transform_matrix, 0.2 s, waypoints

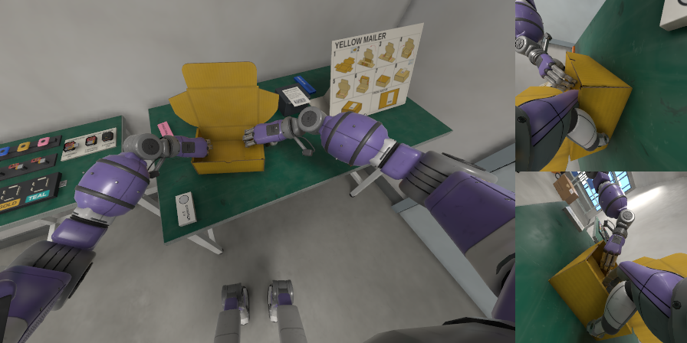R 556 -35 828, 41 24 -88, -9 97 23, 58, tips 15 9 124, 21 84 125, 4 81 125, -12 82 121. L 569 181 805, 69 7 -72, 3 99 12, 6, tips 14 -35 124, 21 -57 125, 4 -57 124, -12 -54 121. Base. Head -4 59. Camera 147 -5 1316, 52 -4 -86, -7 -100 0
right matrix: -0.906 -0.091 0.413 0.556 0.014 0.970 0.244 -0.035 -0.423 0.227 -0.877 0.828; gripper: 0.058; thumb: 0.015 0.009 0.124; index: 0.021 0.084 0.125; middle: 0.004 0.081 0.125; ring: -0.012 0.082 0.121
left matrix: -0.725 0.032 0.688 0.569 0.108 0.992 0.068 0.181 -0.680 0.123 -0.723 0.805; gripper: 0.006; thumb: 0.014 -0.035 0.124; index: 0.021 -0.057 0.125; middle: 0.004 -0.057 0.124; ring: -0.012 -0.054 0.121
base: 0.000 0.000 0.000
head: -0.069 1.028

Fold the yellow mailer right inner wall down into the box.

right matrix: -0.907 -0.042 0.418 0.556 0.013 0.992 0.129 -0.036 -0.420 0.122 -0.899 0.820; gripper: 0.044; thumb: 0.015 0.020 0.124; index: 0.021 0.078 0.125; middle: 0.004 0.078 0.125; ring: -0.012 0.075 0.121
left matrix: -0.723 0.049 0.689 0.570 0.119 0.991 0.054 0.180 -0.681 0.121 -0.723 0.804; gripper: 0.000; thumb: 0.015 -0.039 0.123; index: 0.021 -0.056 0.124; middle: 0.004 -0.058 0.125; ring: -0.012 -0.055 0.121
